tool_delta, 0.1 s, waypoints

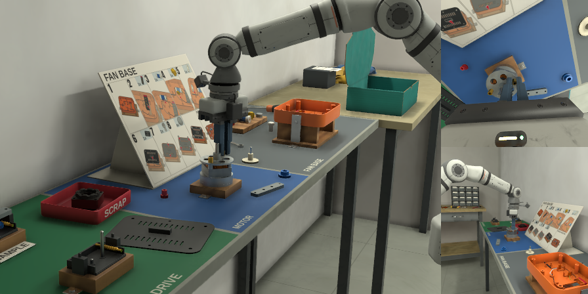R 15 409 1488, 0 100 0, 73 0 68, 9. Camera 498, 1 26 97, 100 -2 0

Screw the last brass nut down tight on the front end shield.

R500501499500500595491
